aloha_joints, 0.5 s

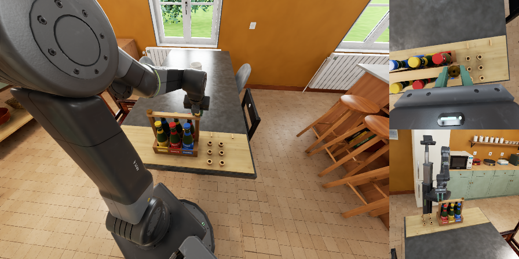R joints 66 17 96 4 47 -10, 202 -449 310, 18 -29 -94, -84 -54 0, 29. Torso joints 466. Base. Head -49 48. Camera -119 -61 745, 44 -50 -74, -75 -66 0
[1.148, 0.305, 1.669, 0.065, 0.823, -0.180, 0.26, 0.466, 0.000, 0.000, 0.000, -0.853, 0.838]

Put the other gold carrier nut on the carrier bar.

[1.077, 0.303, 1.713, -0.139, 0.793, 0.371, 0.14, 0.466, 0.000, 0.000, 0.000, -0.850, 0.837]
